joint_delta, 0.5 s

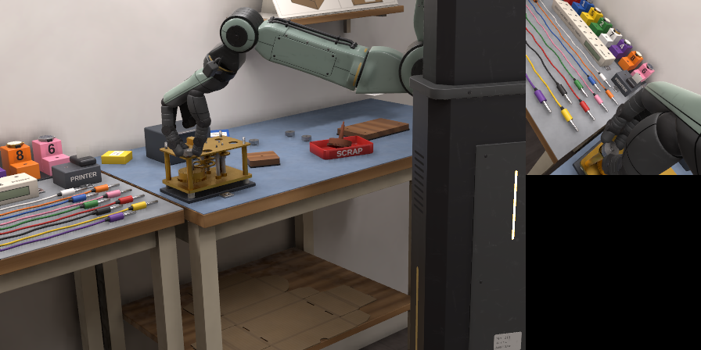R joints -69 0 108 -11 -73 17, 273 462 112, 0 1 -100, 61 79 1, 13, tips 15 40 148, 31 70 150, 8 74 150, -14 52 67. Torso joints 809. Base. Camera -1268 537 510, 95 -14 -29, -15 -99 -4

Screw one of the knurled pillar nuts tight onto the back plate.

R453517483386440696487t513525491i497488496m500489496r500500500 B500500500
